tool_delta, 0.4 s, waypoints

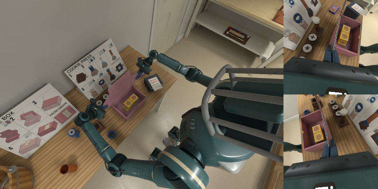R -2 849 569, -56 67 -49, -65 1 76, 2. L -203 851 336, 40 67 63, 85 -1 -53, 2. Base. Camera 1002, 4 89 45, 100 -5 0

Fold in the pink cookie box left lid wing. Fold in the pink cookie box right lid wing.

R502479504471499527498 L503521503530500473498 B500500500
